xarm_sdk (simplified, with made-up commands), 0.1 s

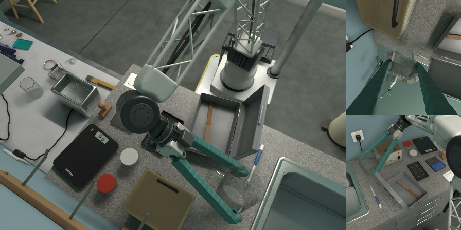R 813 127 157, 7 75 -66, -97 -10 -22, 119. Camera 975 13 933, -38 -20 -90, -40 92 -3
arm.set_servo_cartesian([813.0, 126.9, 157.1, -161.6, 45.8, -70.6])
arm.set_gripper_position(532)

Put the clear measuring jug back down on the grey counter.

arm.set_servo_cartesian([812.1, 135.0, 122.1, -174.1, 50.0, -81.5])
arm.set_gripper_position(464)
